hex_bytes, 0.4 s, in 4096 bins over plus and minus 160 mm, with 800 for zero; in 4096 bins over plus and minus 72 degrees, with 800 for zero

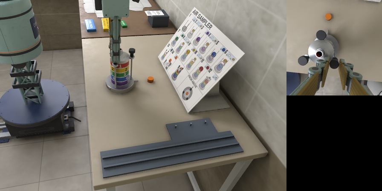R -77 445 730, 0 100 0, 21 0 -98, 28. Base. Camera 632, 4 66 75, 100 -7 0

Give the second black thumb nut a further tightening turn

7FF8007BB8008007F2C6B800800800
